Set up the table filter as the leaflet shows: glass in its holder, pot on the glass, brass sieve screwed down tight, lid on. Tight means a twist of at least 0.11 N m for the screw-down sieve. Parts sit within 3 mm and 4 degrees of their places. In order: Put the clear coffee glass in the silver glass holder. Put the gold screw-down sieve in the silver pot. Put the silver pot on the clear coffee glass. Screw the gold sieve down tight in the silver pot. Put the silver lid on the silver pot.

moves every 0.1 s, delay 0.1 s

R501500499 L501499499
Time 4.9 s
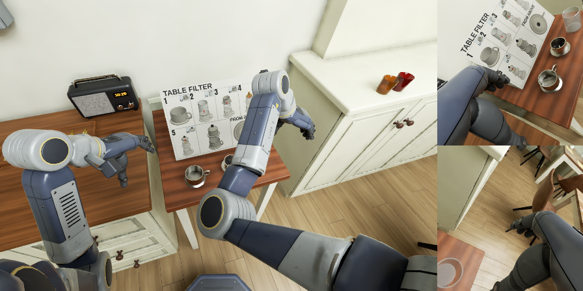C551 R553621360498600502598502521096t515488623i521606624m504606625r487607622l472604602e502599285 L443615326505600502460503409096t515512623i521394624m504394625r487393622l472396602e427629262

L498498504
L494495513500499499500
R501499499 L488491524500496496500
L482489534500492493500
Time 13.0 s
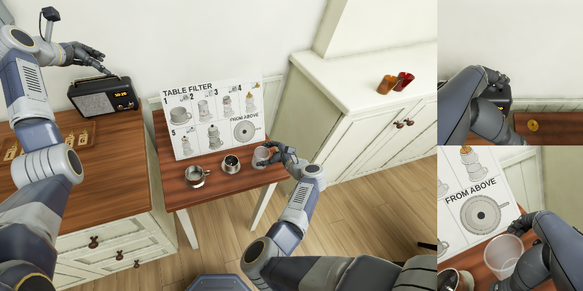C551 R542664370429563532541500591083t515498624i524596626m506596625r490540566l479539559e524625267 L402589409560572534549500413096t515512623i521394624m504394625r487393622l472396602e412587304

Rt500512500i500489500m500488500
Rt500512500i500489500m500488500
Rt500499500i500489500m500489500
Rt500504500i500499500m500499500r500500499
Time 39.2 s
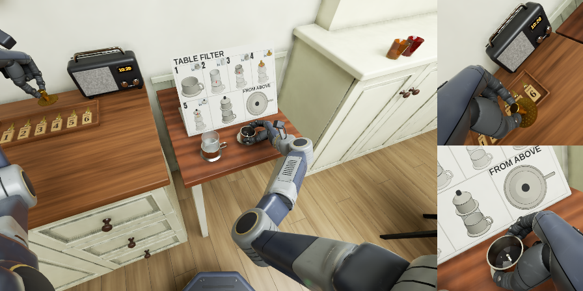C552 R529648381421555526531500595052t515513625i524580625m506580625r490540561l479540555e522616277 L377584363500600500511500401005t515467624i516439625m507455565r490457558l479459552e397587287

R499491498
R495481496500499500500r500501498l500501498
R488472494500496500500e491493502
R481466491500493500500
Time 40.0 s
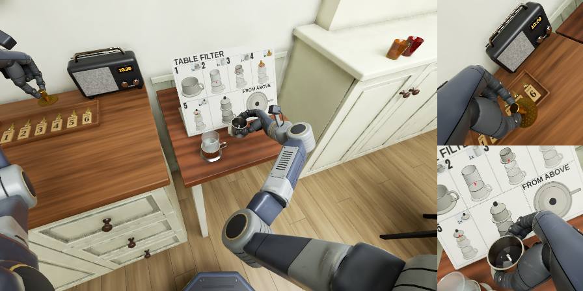C552 R517629376418555516520500598052t514513624i523579625m506580625r490541557l478541551e516614276 L377584363500600500511500401005t515467624i516439625m507455565r490457558l479459552e397587287

R466470484500490500500e487491499
R465475484500491500500e486492497
R466490485500491501500e491498493
R471507486500492501500e496503490
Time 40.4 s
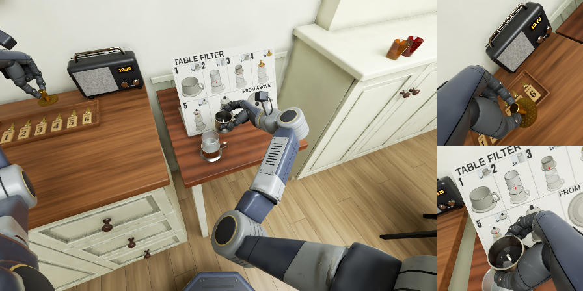C552 R502616369417556505506500600052t514513624i523579625m506580625r490543556l478542551e511611274 L377584363500600500511500401005t515467624i516439625m507455565r490457558l479459552e397587287

R483516491500494500500
R494517496500496500500
R500511499
hold
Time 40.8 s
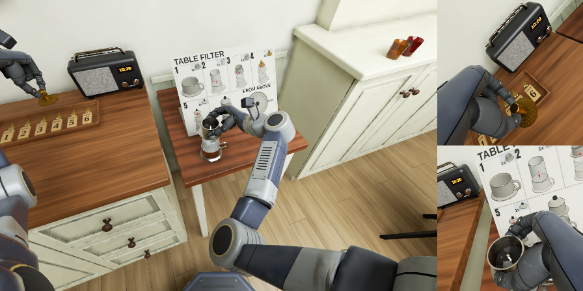C551 R494621368417555498498500600052t514513624i523579625m506580625r490543556l478542551e510613274 L377584368500600500510500400005t515467624i516439625m507455565r490457558l479459552e397587292

hold
hold
R501502498501499499500
R501505497501499498500
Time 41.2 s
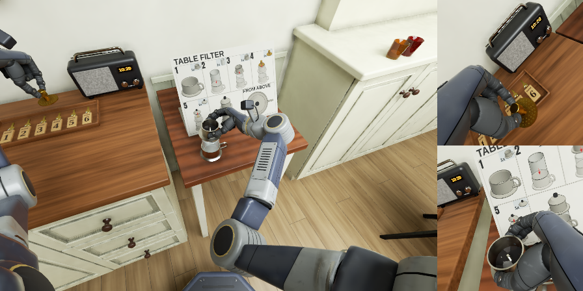C552 R493622365417555496496500600052t514513624i523579625m506580625r490543556l478542551e511613271 L377584363500600500511500401005t515467624i516439625m507455565r490457558l479459552e398587287

R502506498
R501506498
R501507499
R501506499
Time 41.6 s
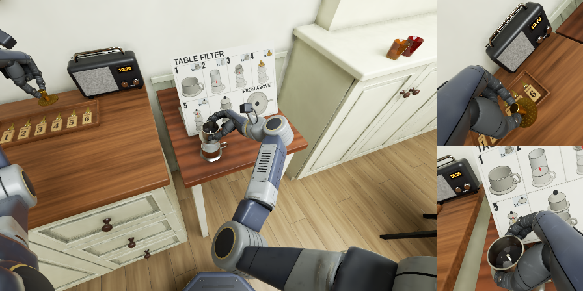C552 R494625365418557496495500600052t514513624i523579625m506580625r490543556l478542551e512614270 L377584363500600500511500401005t515467624i516439625m507455565r490457558l479459552e398587287

R501503499
hold
hold
L512501499
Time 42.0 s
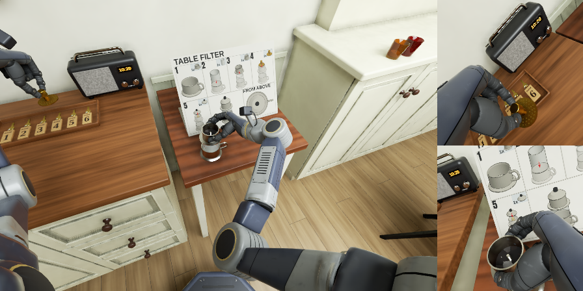C552 R493626365418557496495500600052t514513624i524579625m506580625r490543556l478542551e512614269 L377584363500600500511500401005t515467624i516439625m507455565r490457558l479459552e398587287

L525504499500501500500
L538507499500503500500
L548508500500505500500
L553509500500506500500t501494498r500501500
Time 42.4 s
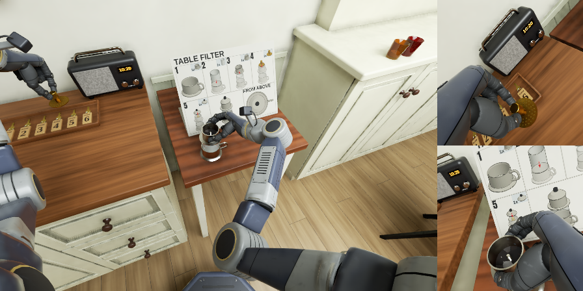C551 R494627368418557497496500600052t514513624i524579625m506580625r490543556l478542551e511615272 L386586368500600500508500400005t515467624i516439625m507455565r490457558l479459552e400592293

L554510500500507500500t501492498i501507498
L555510500500508500500t501491497i501508497m500500499r500500499l500500499
L555510500500508500500t501490497i501510497
L555511499499508499500t502488496i502511496m500500498r500499498
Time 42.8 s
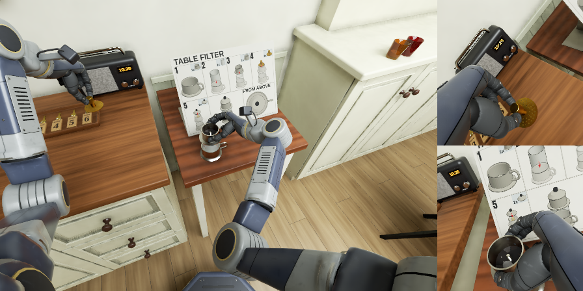C552 R493626365418557496495500600052t514513624i524579625m506580625r490543556l478542551e512614269 L409590364499600500499500400004t515467624i516440625m507455565r490458558l478459552e409599290

L554511499499508499500t501487496i502513496e516509503
L554511500500508500500t501492498i501508498l500499500
L554511500500508500500t501496499i501505499
L555511500500508500500m500500501r500500501l500500501
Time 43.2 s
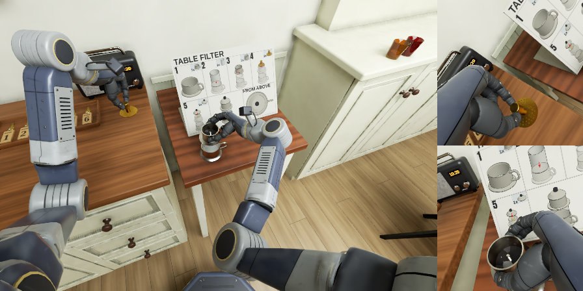C552 R493627365418557496495500600052t514513624i524579625m506580625r490543556l478542551e512614269 L433596364500600500487500401004t515466624i516440625m507455563r490457556l478459551e417603291

L555511500500507500500l501501501
L554511500500507500500m500500502r500501501
L554512500500508499500
L554513499500508499500
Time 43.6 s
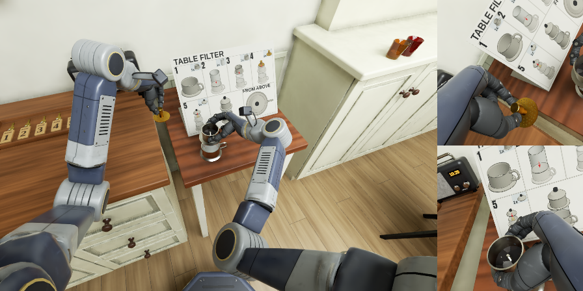C552 R493627365418557496495500600052t514513624i524579625m506580625r490543556l478542551e512614269 L457601365499600500475499403005t516467624i516439625m507455564r490457557l478459552e426606293

L553513499501508500500
L551514500501507500500e517500504
L547515500500506500500
L536514499500505500500t500494498i501507498
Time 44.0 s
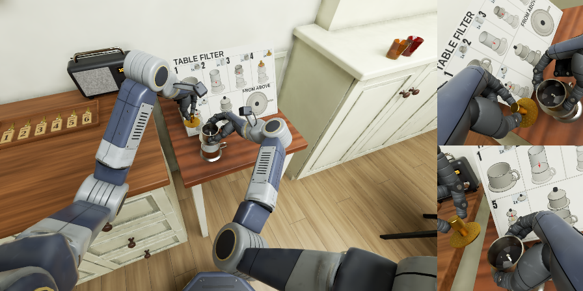C552 R493627365418557496495500600052t514513624i524579625m506580625r490543556l478542551e512614269 L480607365499600500464500407005t516467624i516439625m507455565r490458557l479459552e435607295

L525512499500504499500t500495498i501506498
L512506499t500495499
hold
L500499499501500500500i500505499
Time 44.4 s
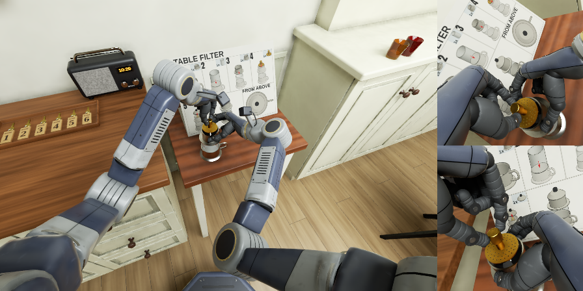C552 R493627365418557496495500600052t514513624i524579625m506580625r490543556l478542551e511614269 L492613365500600499459499409005t515467624i516440625m507455565r490458557l479459552e439608296

Lr500500501
L500500499
L499503500t500494498i501507498l500500501
L499506500
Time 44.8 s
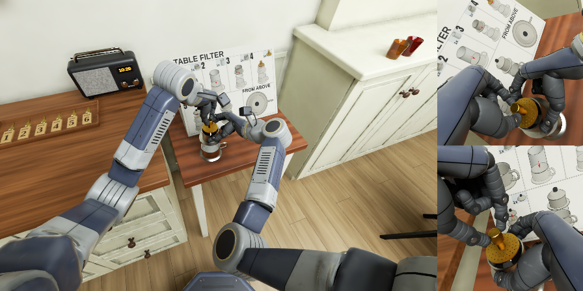C552 R493627365418557496495500600052t514513624i524579625m506580625r490543556l478542551e512614269 L492613365500600500459500409005t515467624i515439626m507455565r490458558l479459552e439608295

L500507499
Rt502538490m500480494 L500507499
L500508499
L500509499
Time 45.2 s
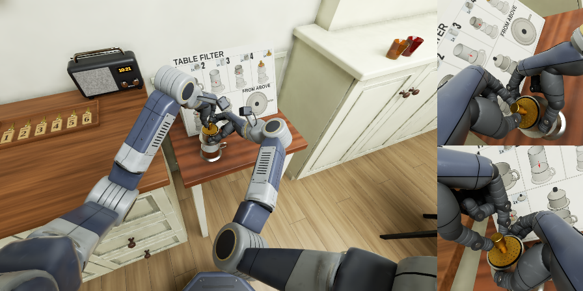C552 R493627365418557496495500600052t514513624i524579625m506580625r490543556l478542551e512614269 L492616365500600500459500409005t515467624i516440625m507455565r490458558l478459553e439610294

L500509499
L501508499
L501506499
L500504499
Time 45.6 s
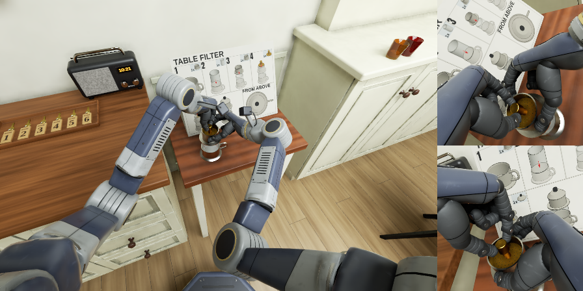C552 R493627365418557496495500600052t514513624i524579625m506580625r490543556l478542551e512614269 L492620365500600500459500409005t515467624i516440625m507455565r490458558l478459553e439611292

hold
L500500499t500492498
Lt500490498i501507498r500500499l500500499
Lt500492498i501506498
Lt500494499i501505499
Lt500498499i500502499l500500501
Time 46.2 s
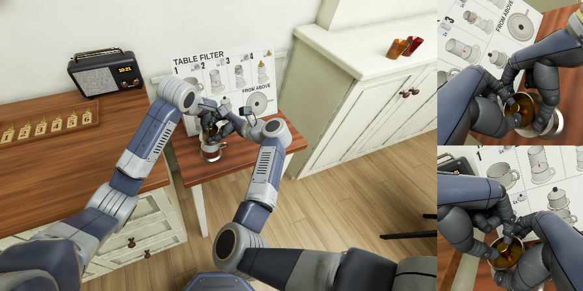C552 R493627365418557496495500600052t514513624i524579625m506580625r490543556l478542551e512614269 L492621365500600500459500409005t515468624i516440625m507455565r490458557l478459552e439612291

Lt500501500i500499500r500500501
Lt500502500i500498500
Lt500502500i500498500
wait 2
Li499498500m500500502r500500502l501501502
Lm499499504r500500503l501502503
L502499498m499501506r499499504l500501502
L503499497t500501500m499500504r500500502l500500502
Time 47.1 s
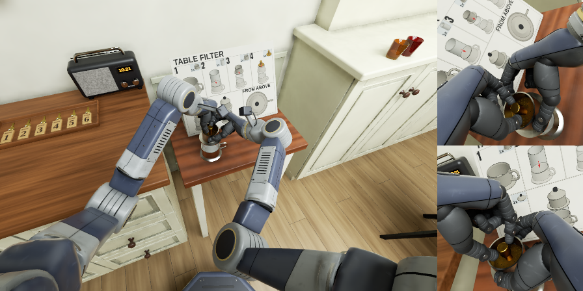C552 R493627365418557496495500600052t514513624i524579625m506580625r490543556l478542551e512614269 L492621365500600500459500409009t515470624i515437625m507455567r490458560l478460555e439612291

Lr500500502l500500502
Lm500500502
Lm500500502r500500502l500500502
Lm500500502r500501501
Lm500500502r500501501l501500502
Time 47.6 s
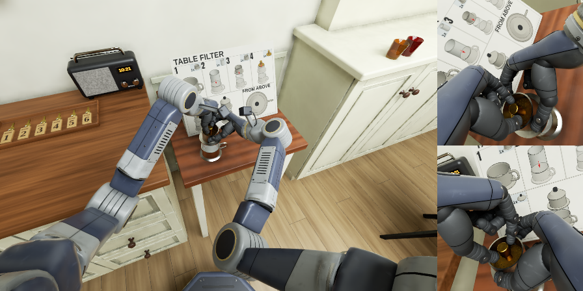C552 R493627365418557496495500600052t514513624i524579625m506580625r490543556l478542551e512614269 L492621365500600500459500409010t515471624i515436625m506456572r490458564l478461558e439612291

Lr500501501
hold
L499500499m500501501r500501501
Lr500501501
Lm500500501
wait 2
L501499499
L502499499
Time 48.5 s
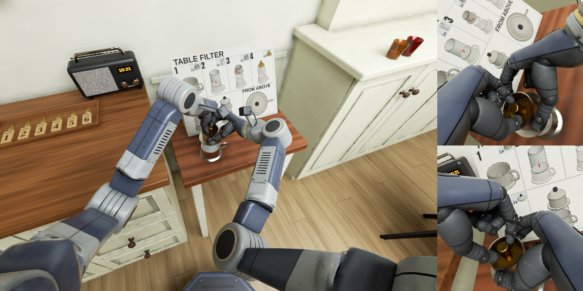C552 R493627365418557496495500600052t514513624i524579625m506580625r490543556l478542551e512614269 L492621365500600500459500409010t515471624i515436625m506456574r490460566l479461560e439612291

hold
L501499499
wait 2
Lt500496500i500504500
hold
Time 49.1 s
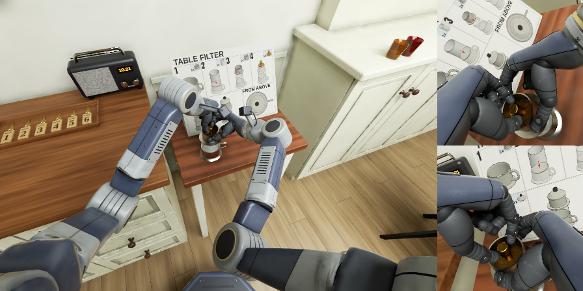C552 R493627365418557496495500600052t514513624i524579625m506580625r490543556l478542551e512614269 L492621365500600500459500409010t515471624i515436625m506456574r490460566l479461560e439612291

Lt500496500i500504500
Lt500501500i501505500
Lt500497499i500504499
Lt501491497i501508497m500500497r500500498l500500498
Lt502486496i502511496r500500497
Lt501486496i502511496m500500497l501500497
Lm500500497r500500497
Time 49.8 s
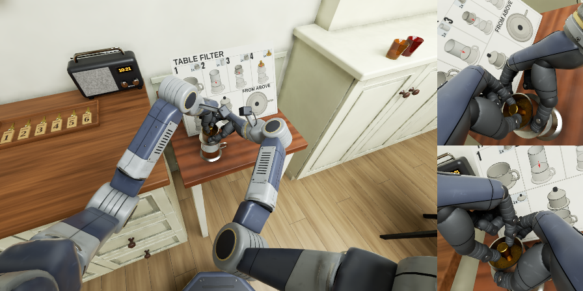C552 R493627365418557496495500600052t514513624i524579625m506580625r490543556l478542551e512614269 L492621365500600500459500409005t515468624i516440625m506456572r490460564l479461558e439612291

Lm500500497r500500497l501499497
Lm500500497
Lm500500497r500500497l500500498
Lm500500497l500500498
Lm500500497r500499497l500500498
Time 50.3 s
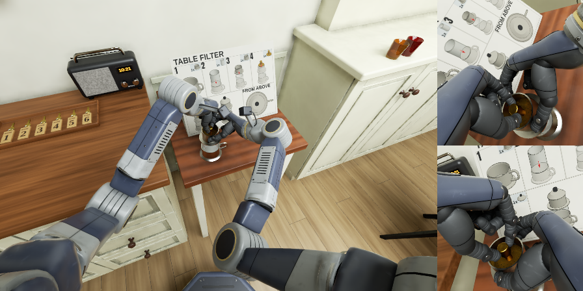C552 R493627365418557496495500600052t514513624i524579625m506580625r490543556l478542551e512614269 L492621365500600500459500409005t515468624i516440625m506456568r490460560l479460555e439612291

hold
Lm500500497l500499498
hold
Lm500499498r499499499
